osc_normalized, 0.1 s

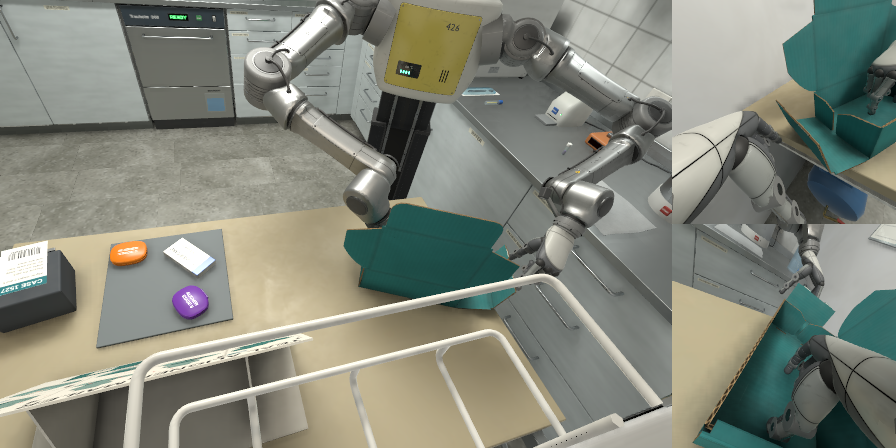R 626 5 17, 0 0 -100, 11 99 0, 46, tips 12 8 133, 16 93 134, 7 47 80, -11 44 71. L 597 293 42, -2 -39 -92, -99 14 -4, 72, tips 9 10 133, 16 -110 135, 7 -47 80, -11 -43 71. Base. Camera 1181 -130 686, -70 -3 -72, -16 98 12

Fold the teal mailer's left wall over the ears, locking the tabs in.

[0.000, 0.000, 0.000, 0.000, 0.000, 0.000, 0.15, 0.000, 0.000, 0.000, 0.000, 0.000, 0.000, 0.000, 0.000, 0.000, 0.000, 0.000, 0.000, -0.005, -0.049, -0.031, -0.014, 0.022, 0.067, -0.40, 0.000, 0.000, 0.000, 0.000, 0.000, 0.000, 0.000, 0.000, 0.000, 0.000, 0.000, 0.000, 0.000, 0.000, 0.000]
